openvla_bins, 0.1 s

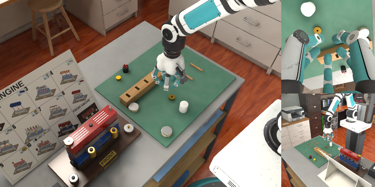R 105 -45 1065, -1 63 78, -86 -41 32, 36, tips 0 -26 147, 24 -8 147, 15 21 147, -15 21 147, -24 -8 147. Base. Camera 951, 1 -63 -78

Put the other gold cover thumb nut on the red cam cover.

135 131 142 128 123 123 58 128 128 128 128 128 128 128 128 128 128 128 128 128 128 128 128 128 128
